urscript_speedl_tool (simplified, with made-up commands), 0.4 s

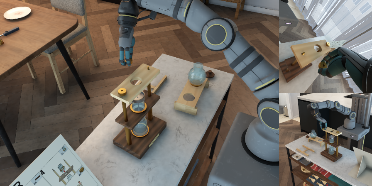R -66 527 719, 0 100 1, -29 1 -96, 17, tips 12 23 105, 18 52 106, 3 52 105. Base. Camera 843, -4 69 73, 100 5 0

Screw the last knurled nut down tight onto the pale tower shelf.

speedl(in_tool([0.121, 0.001, 0.025, -0.01, 0.01, -0.27]), a=5)
rq_move(248)
set_thumb([0.000, 0.000, 0.000])
set_index([0.000, 0.000, 0.000])
set_middle([0.000, 0.000, 0.000])
set_base([0.000, 0.000, 0.000])
